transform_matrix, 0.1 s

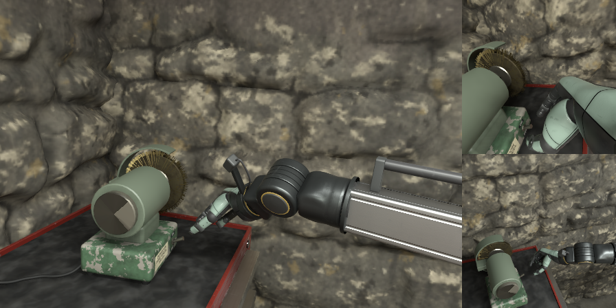R 326 821 1055, -8 73 -68, 99 10 0, 21, tips 15 22 124, 15 71 125, 6 44 75, -10 40 66. Camera -298 611 1344, 95 23 -21, 25 -96 7
matrix: -0.068 0.995 -0.076 0.326 0.679 0.102 0.727 0.821 0.731 -0.003 -0.683 1.055; gripper: 0.021; thumb: 0.015 0.022 0.124; index: 0.015 0.071 0.125; middle: 0.006 0.044 0.075; ring: -0.010 0.040 0.066

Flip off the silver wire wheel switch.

matrix: -0.068 0.995 -0.076 0.325 0.678 0.102 0.728 0.849 0.732 -0.002 -0.682 1.033; index: 0.015 0.072 0.125; ring: -0.010 0.040 0.067
